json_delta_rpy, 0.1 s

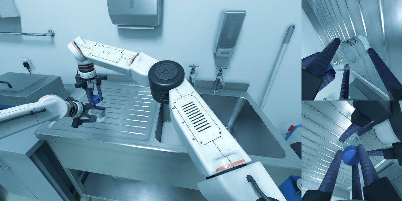R 777 -173 408, 0 0 -100, -57 82 0, 45. L 767 -159 341, 43 -63 -65, -36 53 -76, 82. Camera 130 -53 805, 67 -49 -56, -59 -81 0

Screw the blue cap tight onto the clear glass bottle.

{"right": {"grip": 0.52}, "left": {"grip": 0.81}}
